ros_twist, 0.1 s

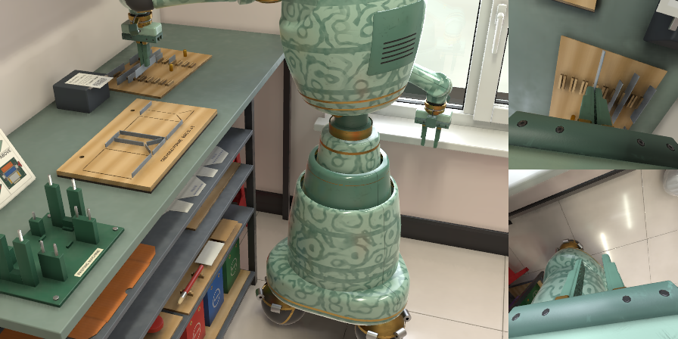R 3 -377 549, 1 1 -100, -87 -50 -1, 30. L 483 398 882, 1 0 -100, 82 58 1, 1. Base. Camera -1242 1246 1652, 69 -50 -52, -59 -80 -2

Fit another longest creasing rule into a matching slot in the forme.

right_twist: {linear: {x: 0.000, y: 0.000, z: 0.000}, angular: {x: 0.00, y: 0.00, z: 0.00}}
right_gripper: {position: 0.030}
left_twist: {linear: {x: -0.183, y: 0.147, z: 0.031}, angular: {x: 0.00, y: -0.02, z: 0.70}}
left_gripper: {position: 0.000}
cmd_vel: {linear: {x: 0.000, y: 0.000}, angular: {z: 0.00}}
